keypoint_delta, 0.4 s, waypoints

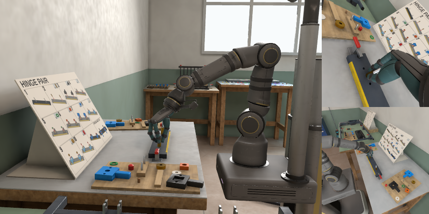R -2 283 992, -1 100 -5, -90 -3 -44, 5, tips 13 28 104, 20 43 106, 5 46 105. Base. Camera 327, 0 17 99, 100 -2 0

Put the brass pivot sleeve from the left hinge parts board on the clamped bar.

R500504500496499498504499502t502509498i499498498m500498499 B500500500
